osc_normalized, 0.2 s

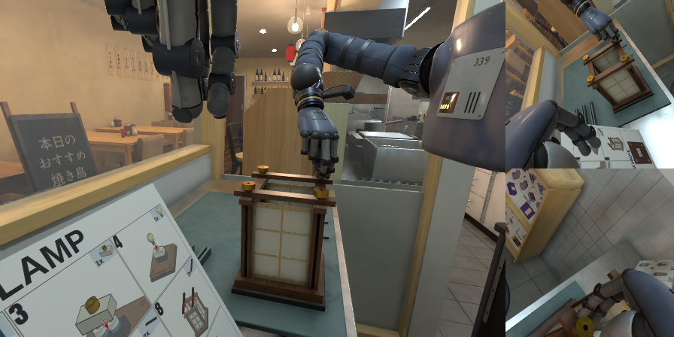R 358 -43 239, 1 0 -100, -18 98 0, 17, tips 14 29 124, 24 61 126, 6 60 125, -10 42 56, -22 42 51. L 521 369 384, 0 0 -100, 0 100 0, 20, tips 15 -29 124, 24 -65 125, 6 -64 125, -10 -40 66, -21 -39 60. Base. Camera 482 520 380, 4 -97 -24, -100 -5 2

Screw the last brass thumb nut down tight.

[0.003, 0.003, 0.000, -0.005, 0.006, -0.227, 0.96, 0.000, 0.000, 0.000, 0.000, 0.000, 0.000, 0.000, 0.000, 0.000, 0.000, 0.000, 0.000, 0.000, 0.000, 0.000, 0.000, 0.000, 0.000, 0.000, 0.000, 0.000, 0.57, 0.000, 0.000, 0.000, 0.000, 0.000, 0.000, 0.000, 0.000, 0.000, 0.000, 0.000, 0.000, 0.000, 0.000, 0.000, 0.000, 0.000, 0.000]
